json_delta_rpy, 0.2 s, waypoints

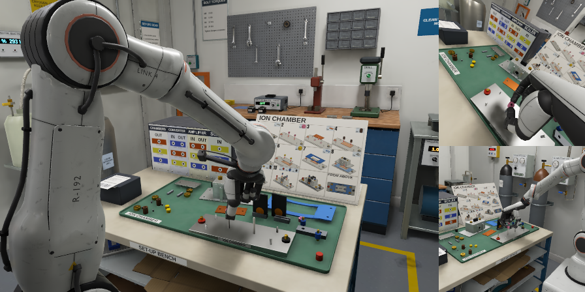R 567 -38 64, -5 17 -98, 95 31 0, 2, tips 25 49 154, 25 83 157, 9 62 96, -14 59 86, -30 57 78. Base. Camera -169 -343 491, 88 40 -27, 40 -91 -3

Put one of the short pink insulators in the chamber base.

{"arm": {"position": {"x": -0.5, "y": 0.1, "z": -4.0}, "grip": 0.00, "thumb": {"thumb_x": 0.2, "thumb_y": 2.2, "thumb_z": -0.8}, "index": {"index_x": 0.1, "index_y": -2.8, "index_z": -0.9}, "middle": {"middle_x": 0.0, "middle_y": 0.1, "middle_z": 0.3}, "ring": {"ring_x": -0.1, "ring_y": 0.1, "ring_z": 0.0}, "little": {"little_x": 0.6, "little_y": 0.0, "little_z": 0.1}}}
